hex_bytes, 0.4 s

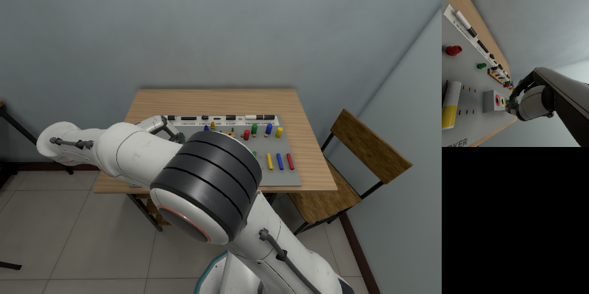R -132 496 387, 68 73 -8, 46 -34 82, 0, tips 29 53 178, 31 86 179, 8 51 103, -13 47 96, -28 48 88. Camera 1435, 0 78 63, 100 0 0

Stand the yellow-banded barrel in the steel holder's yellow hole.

8CB6F27809889C7AB7FFF800800800800800800800800800800800800800800800
